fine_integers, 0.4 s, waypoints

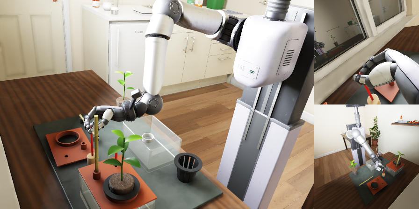R 646 -95 137, 87 36 -35, 38 -92 0, 2, tips 18 20 105, 17 34 96, 4 36 94, -7 24 62. Base. Camera 868 492 551, -54 -70 -46, -82 57 10
64633,-9506,13691,-23603,-4696,-16450,189,1836,2018,10536,1679,3377,9563,424,3556,9450,-705,2375,6250,0,0,0

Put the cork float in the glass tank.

60011,-10244,22531,-24183,-3569,-16893,0,1881,2199,10518,1679,3398,9562,381,3497,9408,-707,2359,6305,4,-1,0
